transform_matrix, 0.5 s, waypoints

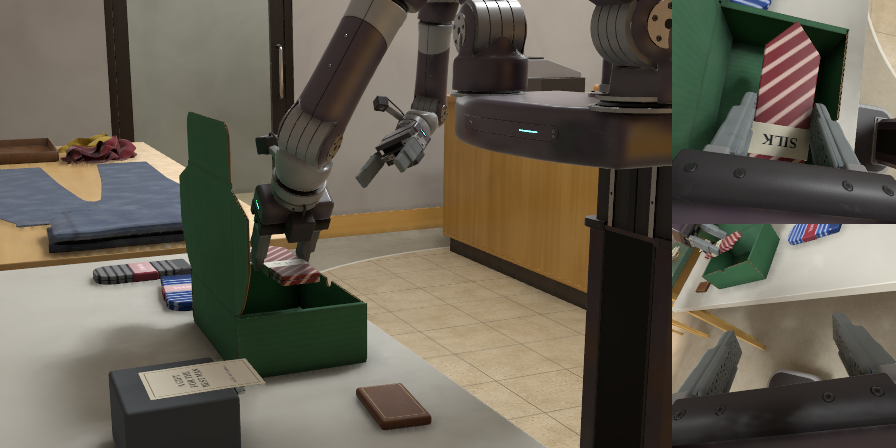R 171 -387 968, 72 52 -46, 37 -85 -38, 94. L 502 4 921, 0 -60 -80, -100 0 1, 55. Base. Camera 856 1122 1204, -36 -91 -20, -93 37 -1
right matrix: 0.587 0.371 0.719 0.171 -0.103 -0.847 0.521 -0.387 0.803 -0.380 -0.459 0.968; gripper: 0.094
left matrix: 0.007 -1.000 -0.003 0.502 -0.801 -0.003 -0.598 0.004 0.598 0.006 -0.801 0.921; gripper: 0.055
base: 0.000 0.000 0.000

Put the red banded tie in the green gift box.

right matrix: 0.587 0.371 0.720 0.171 -0.103 -0.847 0.521 -0.388 0.803 -0.380 -0.459 0.967
left matrix: 0.003 -1.000 0.002 0.515 -0.800 -0.003 -0.600 0.004 0.600 0.000 -0.800 0.843; gripper: 0.045
